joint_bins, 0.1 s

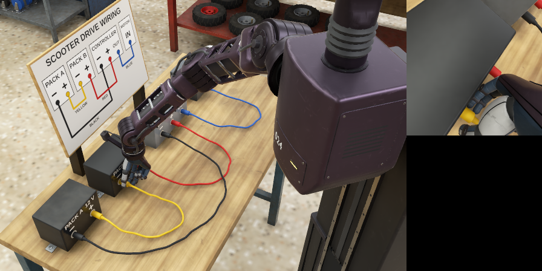R joints 18 53 -52 58 -115 49 -40, 372 -433 44, 46 35 -82, -59 -57 -58, 24, tips 13 21 104, 19 58 106, 5 57 105, -8 34 55, -18 33 50. Torso joints 921. Base. Camera 421 492 1072, -21 -70 -68, -96 29 0

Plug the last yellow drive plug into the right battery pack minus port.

123 139 128 148 125 131 141 78 128 127 128 129 129 127 128 128 128 128 128 128 128 128 128 128 128 128 128
